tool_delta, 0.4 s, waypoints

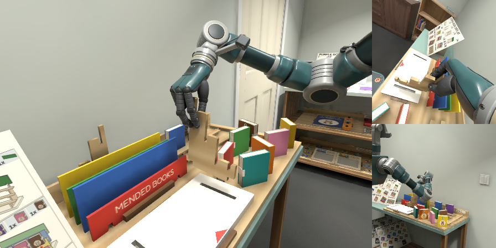R 15 165 476, 5 99 -14, -71 -7 -70, 4, tips 15 35 124, 25 53 126, 6 55 125, -10 43 56, -22 42 51. Base. Camera 373, -2 34 94, 100 5 0

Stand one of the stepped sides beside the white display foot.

R511497536500502487496t502512496i498492497m500496498r500499500l501499501 B500500500
